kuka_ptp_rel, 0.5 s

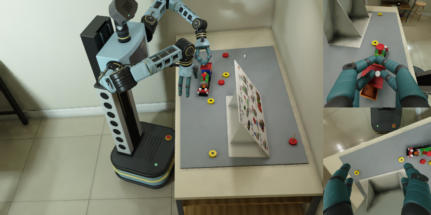R joints 136 35 -114 100 -53 89 147, 433 -130 1075, 0 0 -100, 0 100 0, 112, tips 19 -66 131, 19 66 131, -19 66 131, -19 -66 131. L joints 65 96 -76 129 -56 42 -144, 403 215 929, 30 -70 -64, -92 -39 0, 0, tips 19 5 131, 19 -9 130, -19 -11 131, -19 14 131. Torso joints 631. Base. Camera 890 -1253 2213, -34 60 -72, 92 36 -13

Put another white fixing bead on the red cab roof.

L: PTP_REL {A1 -0.39, A2 -0.06, A3 -0.37, A4 -0.08, A5 -0.07, A6 -0.50, A7 -0.52}
L: GRIP(0.6)
